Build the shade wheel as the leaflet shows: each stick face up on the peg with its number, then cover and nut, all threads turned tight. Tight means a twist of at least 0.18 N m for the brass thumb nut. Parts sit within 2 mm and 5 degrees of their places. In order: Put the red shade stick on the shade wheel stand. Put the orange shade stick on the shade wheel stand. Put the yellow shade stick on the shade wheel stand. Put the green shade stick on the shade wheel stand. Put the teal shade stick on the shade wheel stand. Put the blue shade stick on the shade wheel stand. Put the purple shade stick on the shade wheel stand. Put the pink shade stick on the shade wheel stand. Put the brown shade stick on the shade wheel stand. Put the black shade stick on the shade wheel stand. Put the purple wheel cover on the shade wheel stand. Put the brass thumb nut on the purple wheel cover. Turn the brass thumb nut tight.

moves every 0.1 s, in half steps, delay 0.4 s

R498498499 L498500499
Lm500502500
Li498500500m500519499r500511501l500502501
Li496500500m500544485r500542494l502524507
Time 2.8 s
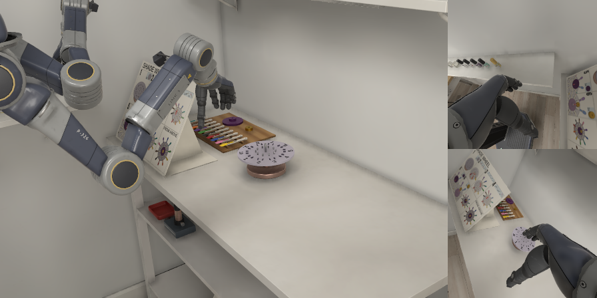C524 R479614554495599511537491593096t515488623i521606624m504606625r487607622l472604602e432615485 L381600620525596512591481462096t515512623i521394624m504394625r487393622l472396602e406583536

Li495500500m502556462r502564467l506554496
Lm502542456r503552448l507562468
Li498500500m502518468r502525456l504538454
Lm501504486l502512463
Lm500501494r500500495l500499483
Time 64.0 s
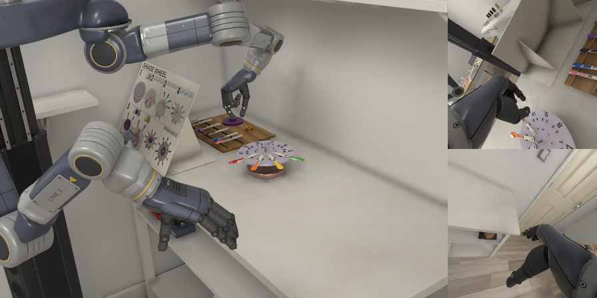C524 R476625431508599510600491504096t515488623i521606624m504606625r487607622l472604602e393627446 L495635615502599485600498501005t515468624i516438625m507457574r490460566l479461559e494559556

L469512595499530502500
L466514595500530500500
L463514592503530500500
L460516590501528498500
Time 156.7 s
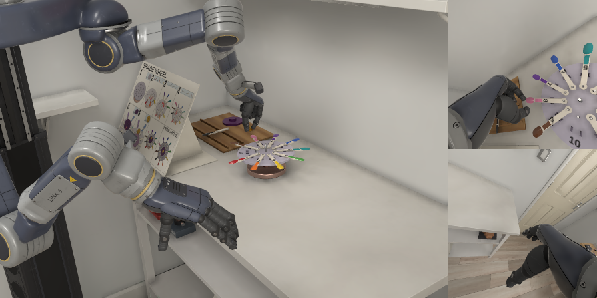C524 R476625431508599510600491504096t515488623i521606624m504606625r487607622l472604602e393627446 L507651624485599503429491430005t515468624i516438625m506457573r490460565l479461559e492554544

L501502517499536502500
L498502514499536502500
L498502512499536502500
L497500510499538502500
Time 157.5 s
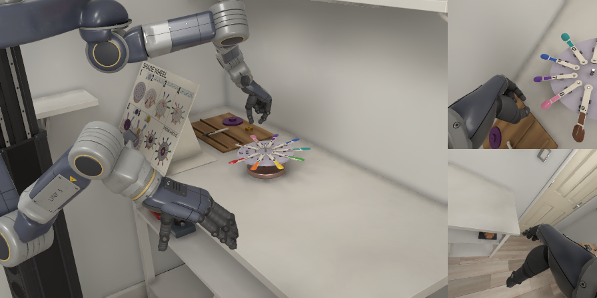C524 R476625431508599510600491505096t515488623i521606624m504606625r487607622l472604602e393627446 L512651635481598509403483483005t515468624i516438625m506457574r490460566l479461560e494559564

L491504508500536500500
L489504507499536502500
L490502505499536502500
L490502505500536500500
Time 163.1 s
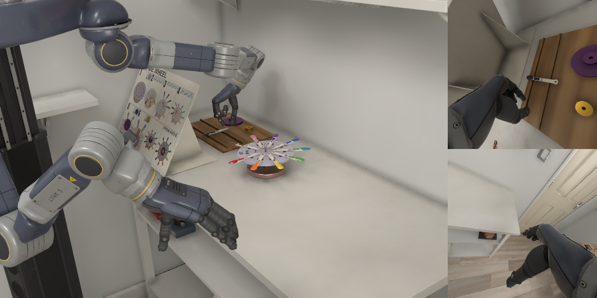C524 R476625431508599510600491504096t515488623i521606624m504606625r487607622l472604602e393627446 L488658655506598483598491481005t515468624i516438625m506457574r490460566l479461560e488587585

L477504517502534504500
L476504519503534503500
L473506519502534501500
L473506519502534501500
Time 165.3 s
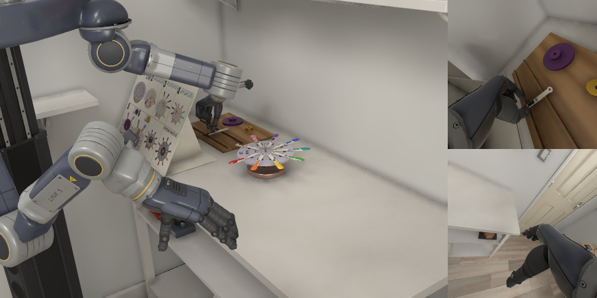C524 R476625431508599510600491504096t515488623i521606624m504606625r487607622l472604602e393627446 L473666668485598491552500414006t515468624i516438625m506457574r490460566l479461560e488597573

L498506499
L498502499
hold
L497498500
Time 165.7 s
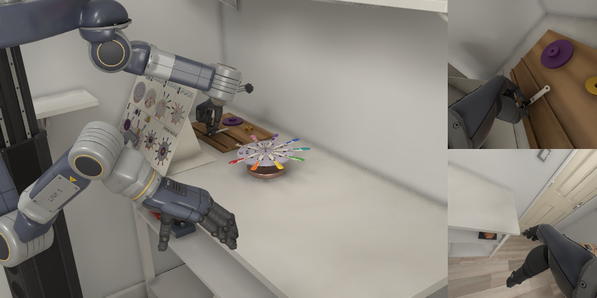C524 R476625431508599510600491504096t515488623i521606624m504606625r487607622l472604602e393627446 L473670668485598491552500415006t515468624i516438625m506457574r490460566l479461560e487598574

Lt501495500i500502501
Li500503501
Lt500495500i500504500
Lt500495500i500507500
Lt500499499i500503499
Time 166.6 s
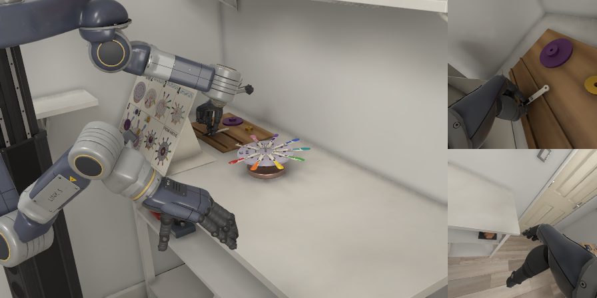C524 R476625431508599510600491504096t515488623i521606624m504606625r487607622l472604602e393627446 L473671668485598491552500414000t515464625i516442627m506457574r490460566l479461560e487599574

Li501507498m500500497r500500497l501499497
Lm500500497
Lr500500498l501501500
Ll501501500
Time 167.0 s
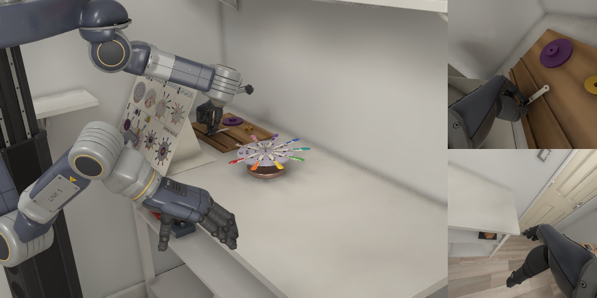C524 R476625431508599510600491504096t515488623i521606624m504606625r487607622l472604602e393627446 L473671668485598491552500414000t515463624i516443626m506456572r490460563l479461557e487599574

Lm500500499
Ll501500500
hold
hold
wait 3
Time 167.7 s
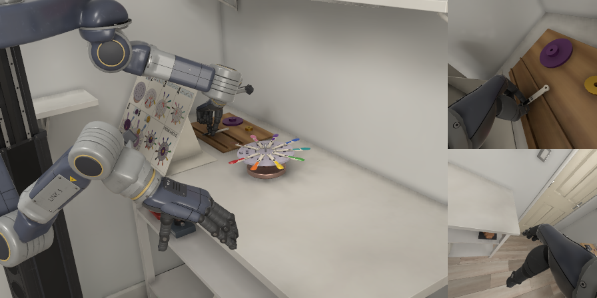C524 R476625431508599510600491504096t515488623i521606624m504606625r487607622l472604602e393627446 L473671668485598491552500414000t515463624i516442626m506456568r490460560l480461555e487599574

hold
L500478497
L505458491498502499500
L520454467500506497500
L534458442501510498500
L546462424500516500500
L551470415499518502500
L550474411500520500500
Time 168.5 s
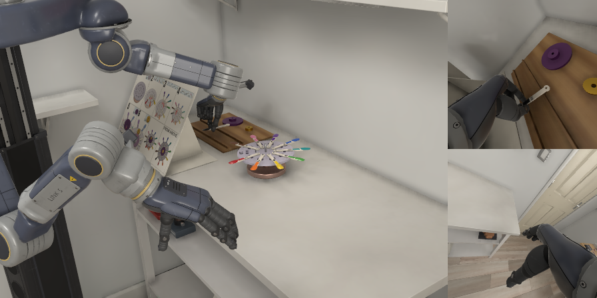C524 R476625431508599510600491505096t515488623i521606624m504606625r487607622l472604602e393627446 L474665666485598491551500414000t515463624i516442626m506456568r490460560l480461555e488596573

L545474410500522500500
L535472406500526500500
L528472403500530500500
L529478401498528499500
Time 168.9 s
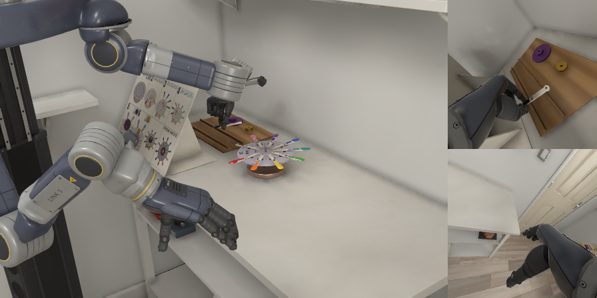C524 R476625431508599510600491504096t515488623i521606624m504606625r487607622l472604602e393627446 L487657646485599494538500407000t515463624i516442626m506456568r490460560l480461555e491591549

L527488400498524499500
L513494398500520500500
L493498400500518500500
L479500414498516499500
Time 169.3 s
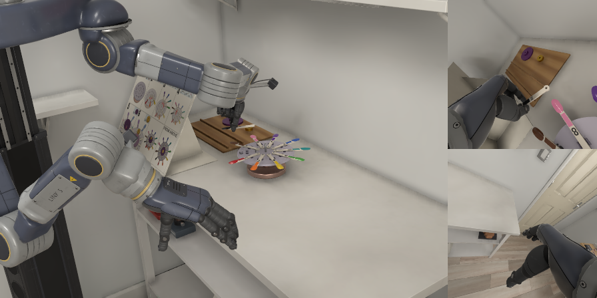C524 R476625431508599510600491505096t515488623i521606624m504606625r487607622l472604602e393627446 L494652628484599498519501402000t515463624i516442626m506456568r490460560l480461555e487587531

L476506432498514499500e441500442
L484514460498510499500
L490520484
L495516496
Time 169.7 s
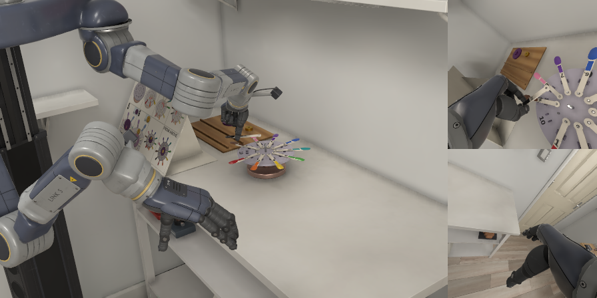C524 R476625431508599510600491505096t515488623i521606624m504606625r487607622l472604602e393627446 L495651605484599500504501400000t515463624i516442626m506456568r490460560l480461555e474585511

hold
hold
hold
L499500502500500503500
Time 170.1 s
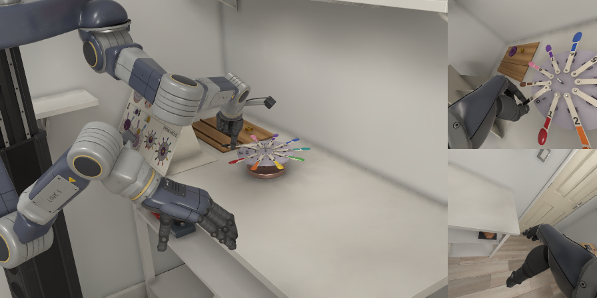C524 R475625431508599510600491505096t515488623i521606624m504606625r487607622l472604602e393627446 L492655598485599501498500400000t515463624i516442626m506456568r490460560l480461555e465585503

L499504502501500508500
L497506503501500508500
L499504502500500506500
L499502502
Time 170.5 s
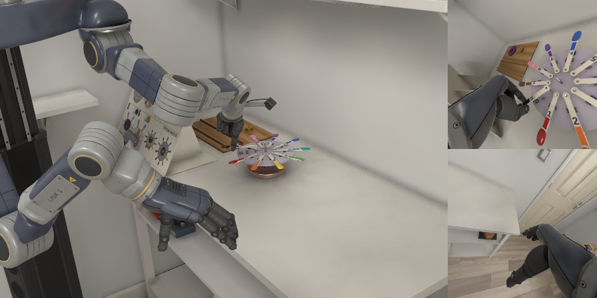C524 R475625431508599510600491504096t515488623i521606624m504606625r487607622l472604602e393627446 L492655598484599501498500400000t515463624i516442626m506456568r490460560l480461555e466586503

hold
hold
hold
hold
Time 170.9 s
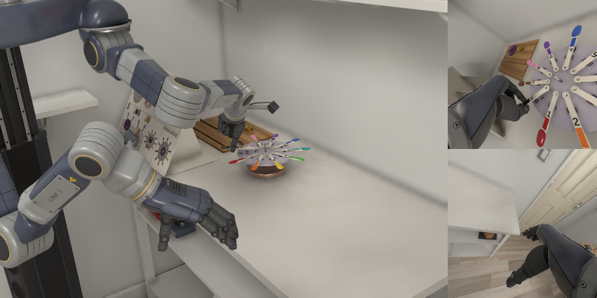C524 R476625431508599510600491504096t515488623i521606624m504606625r487607622l472604602e393627446 L492656598479598501498501400000t515463624i516442626m506456568r490460560l480461555e466587504

L497506500
L496512499501500498500
L497508500
L500504500
L502502501
L502502501
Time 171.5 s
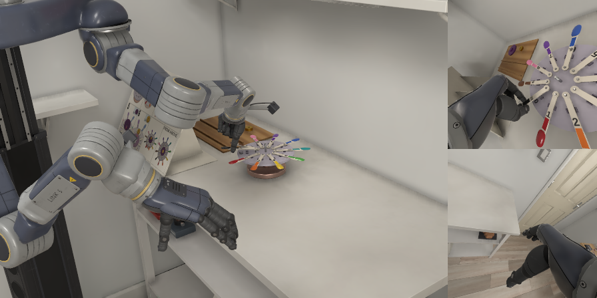C524 R476625431508599510600491504096t515488623i521606624m504606625r487607622l472604602e393627446 L492657598479598501498501400000t515463624i516442626m506456568r490460560l480461555e466587504

L500504500500500503500
L497506500500500506500
hold
hold
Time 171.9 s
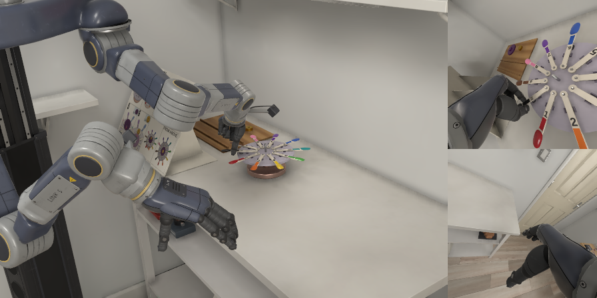C524 R476625431508599510600491504096t515488623i521606624m504606625r487607622l472604602e393627446 L492658598480598502498501400000t515463624i516442626m506456568r490460560l480461555e466589504

hold
Lt501496499i501504499
L497496500t499500500i500501500l500500501
Lt500502500i500499500l500500501
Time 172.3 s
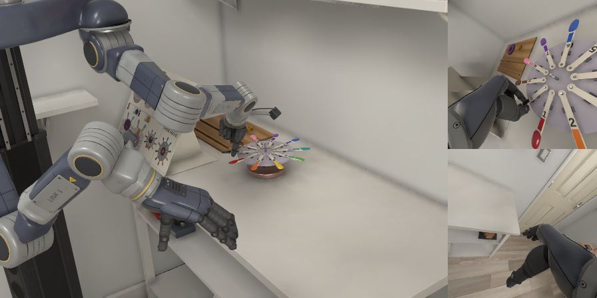C524 R476625431508599510600491504096t515488623i521606624m504606625r487607622l472604602e393627446 L492660598477597502498501400000t515463624i516442626m506456568r490460560l480461555e466590504

L500496500t500503500i500497500l501500500
Lt500504500i499496500l501500500
L497496500t500507500i499492500m500500502r500500501l500500501
L497488500t500513500i499487500m500501503r500500502
L500482503m500501504l500500503
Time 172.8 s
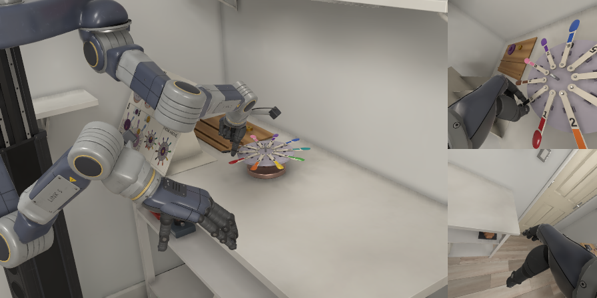C524 R476625431508599510600491504096t515488623i521606624m504606625r487607622l472604602e393627446 L492659598477597502498501400001t515465625i516441626m506456568r490460560l479461556e466589504

L507476511500496500500r500500502l500500503
L517474523500490500500m500500502r500500502l500500502
L534474540501482498500m500499502r500500502
L549478557501474498500t500501500r500500502l500500501
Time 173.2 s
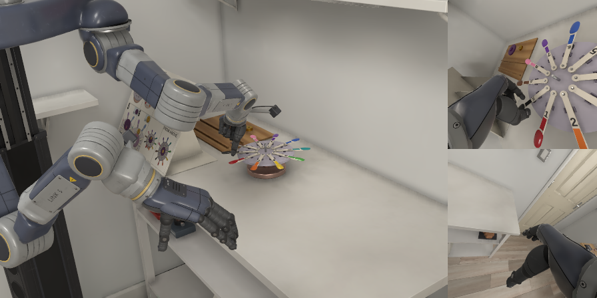C524 R476625431508599510600491504096t515488623i521606624m504606625r487607622l472604602e393627446 L493657598477597502498501400015t515475625i515431626m506457571r490460562l479461556e466589504

L549480576500472500500
L542482586501474498500i500500499r500500502
L530486594501480498500
L519490598501484498500
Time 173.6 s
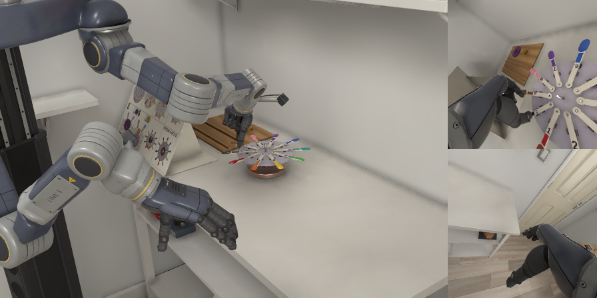C524 R475625431508599510600491504096t515488623i521606624m504606625r487607622l472604602e393627446 L499652604478597500509502400022t515479625i515427626m507457573r490460564l479461559e472587509

L508492599501488496500
L499494599502492494500
L489496599504496493500
L482500598503498490500
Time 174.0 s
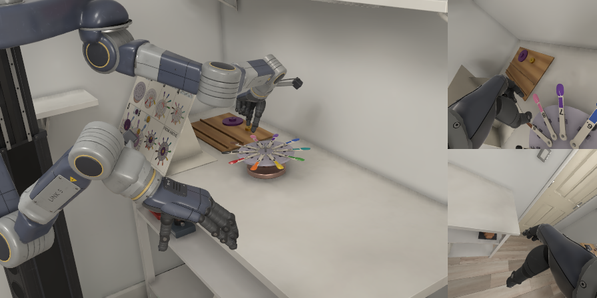C524 R476625431508599510600491504096t515488623i521606624m504606625r487607622l472604602e393627446 L508649624478597496527503404023t515480625i515427625m507456574r491460566l479461560e486586529

L476504596505500485500
L469506592506502481500
L464510582506502474500e498500548
L460512568510502467500
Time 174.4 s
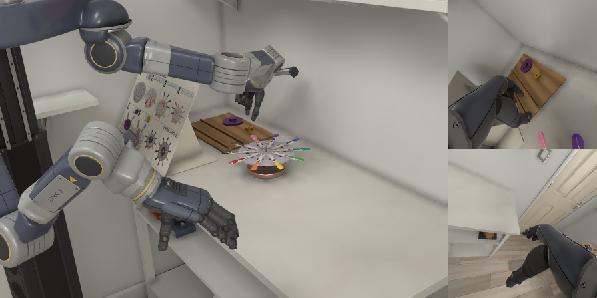C524 R476625431508599510600491504096t515488623i521606624m504606625r487607622l472604602e393627446 L507648646482598496533503405023t515480625i515427625m507456574r491460566l479461560e492586550

L464512545513500466500
L468512525513496466500
L473512514513494466500
L478512507513490466500
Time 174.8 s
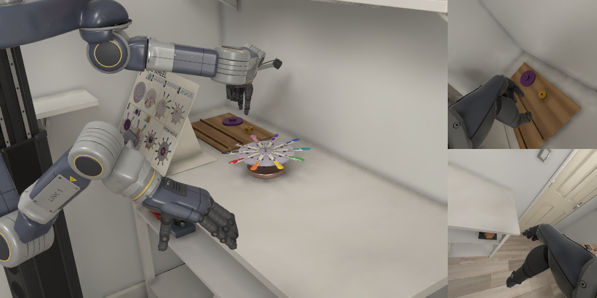C524 R476625431508599510600491505096t515488623i521606624m504606625r487607622l472604602e393627446 L502651666498600500532501405023t515480625i515427625m507456574r491460566l479461560e493585565

L481512507512486471500
L481512516512482473500
L484510531511476478500
L485510545510472482500
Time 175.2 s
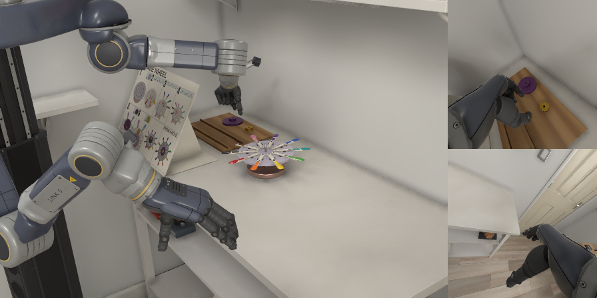C524 R476625431508599510600491504096t515488623i521606624m504606625r487607622l472604602e393627446 L497653673524597510535501406023t515480625i515427625m507456574r491460566l479461560e493581568

L488508563506470487500
L488508576504470493500
L489510575503474497500
L491514563501478498500
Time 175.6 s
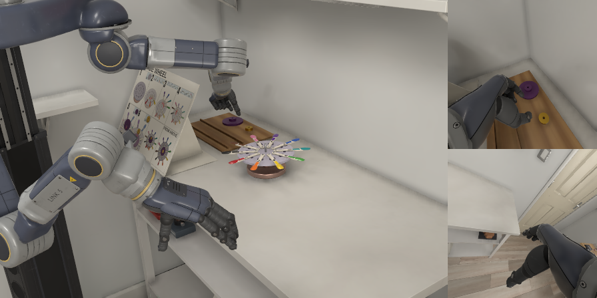C524 R476625431508599510600491504096t515488623i521606624m504606625r487607622l472604602e393627446 L494656680539588525552501415023t515480625i515427625m507456574r491460566l479461560e493583573

L492520538500484497500
L495524512
L497516500
hold
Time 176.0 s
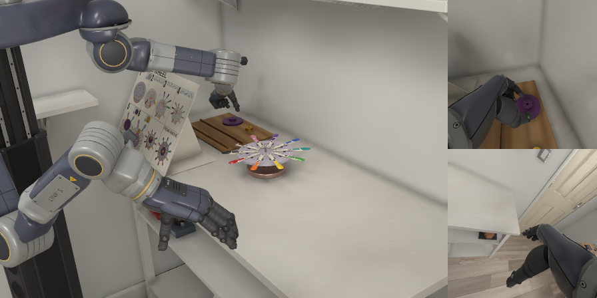C524 R476625431508599510600491505096t515488623i521606624m504606625r487607622l472604602e393627446 L492659695537587533567500426023t515480625i515427625m507456574r491460566l479461560e488590582

hold
hold
Le502496501
Le505480507
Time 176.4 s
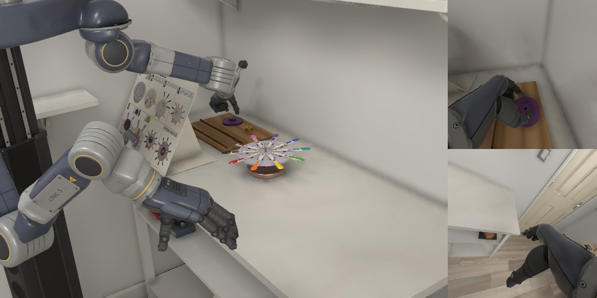C524 R476625431508599510600491504096t515488623i521606624m504606625r487607622l472604602e393627446 L492663698536587535570500429023t515480625i515427625m507456574r490460566l479461560e484596586

Le508466512
Le508462515
Le505464515
Le503468515
Le500470518
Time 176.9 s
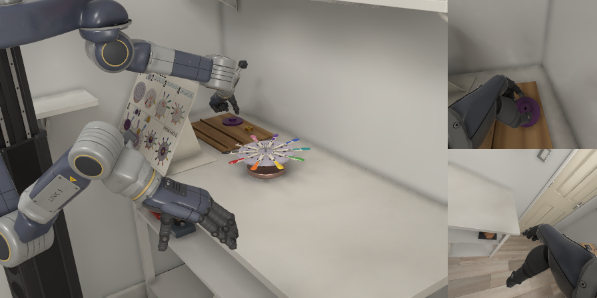C524 R476625431508599510600491504096t515488623i521606624m504606625r487607622l472604602e393627446 L492663698536587535570500429023t515480625i515427625m507456574r491460566l479461560e485594587

Le499470517
Le498476514
L497498500
hold
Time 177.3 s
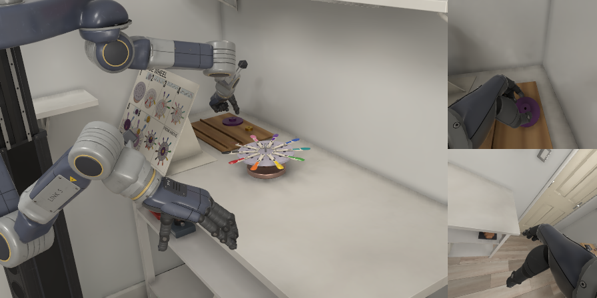C524 R476625431508599510600491504096t515488623i521606624m504606625r487607622l472604602e393627446 L492663698536586535570500429023t515480625i515427625m507456574r491460566l479461560e486586591

hold
hold
L497518497
L497536497
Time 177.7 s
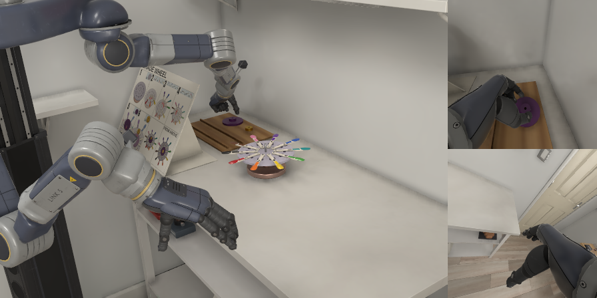C524 R476625431508599510600491504096t515488623i521606624m504606625r487607622l472604602e393627446 L492663698536587535570500429023t515480625i515427625m507456574r491460566l479461560e486581593

L496534499
L497520500
hold
L496500499
hold
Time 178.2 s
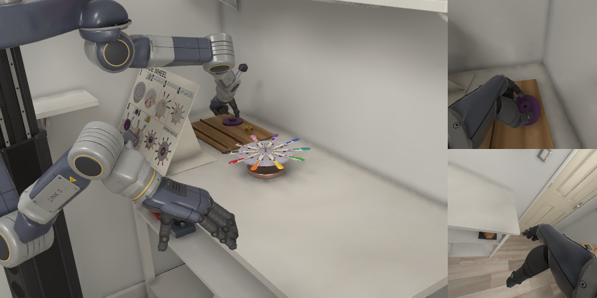C524 R476625431508599510600491504096t515488623i521606624m504606625r487607622l472604602e393627446 L492668698536587535570500429023t515480625i515427625m507456574r491460566l479461560e485586594

hold
Lt500494500i500504500
hold
hold
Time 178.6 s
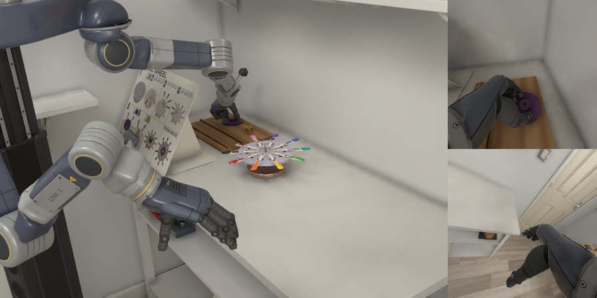C524 R476625431508599510600491504096t515488623i521606624m504606625r487607622l472604602e393627446 L492670698536586535570500429023t515480625i515427625m507456574r491460566l479461560e484587594

Lt500495500i500504500
Lt500495500i500504500
Lt500495500i500504500
Lt500498500i500504500
Lt500497499r500499499
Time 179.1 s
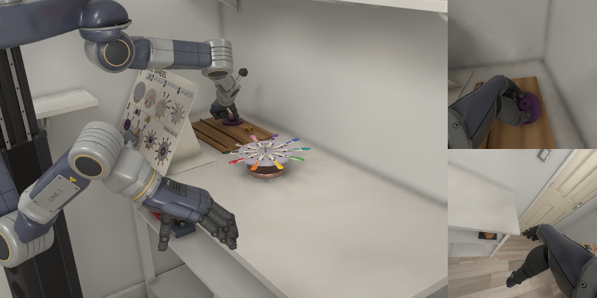C524 R476625431508599510600491504096t515488623i521606624m504606625r487607622l472604602e393627446 L492670698536587535570500429016t515474625i515430625m507456574r491460566l479461560e484587594

Lt500492497i501507498m500500497r500500498l500499498
Lt500493498i501506498r500500497l501500497
Lt500496499i501503499m500500497r500500497l501500497
Lm500500497r500500497l501500497
